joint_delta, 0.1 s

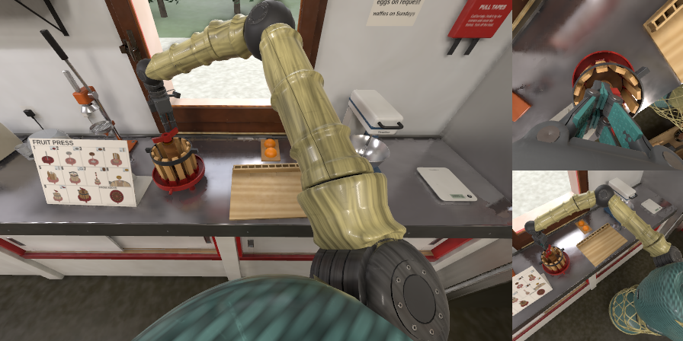R joints 119 25 40 71 128 69 -55, 924 -243 275, 0 -1 -100, -99 14 0, 0. Torso joints 771. Base. Head -40 45. Camera 113 -53 752, 54 -45 -71, -64 -77 0

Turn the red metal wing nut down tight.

R539532479587486472507500 B500500500 E500500
